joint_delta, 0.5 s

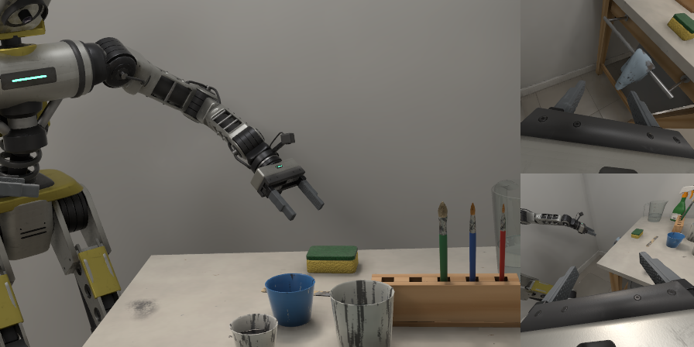R joints 20 35 -1 105 -75 81 -60, 441 -161 954, 18 95 -26, 98 -16 11, 110. L joints -29 59 10 112 -153 34 37, 436 443 768, 79 8 -61, 10 -99 0, 77. Torso joints 341. Camera 1748 -616 1284, -79 57 -25, 60 80 -8

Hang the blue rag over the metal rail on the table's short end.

done
